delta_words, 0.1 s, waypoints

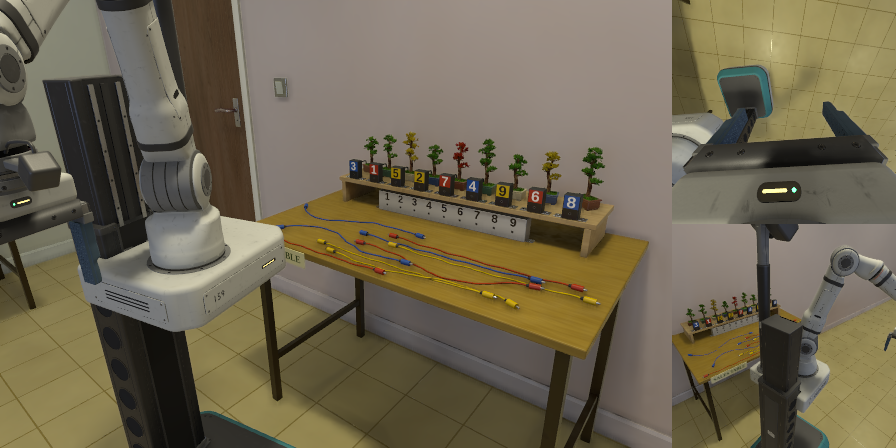R -319 229 416, 0 100 0, -49 0 -87, 110. Base. Camera 568, -1 36 93, 100 4 0

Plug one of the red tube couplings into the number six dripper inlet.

R right 0 tipaway 0 B578500501
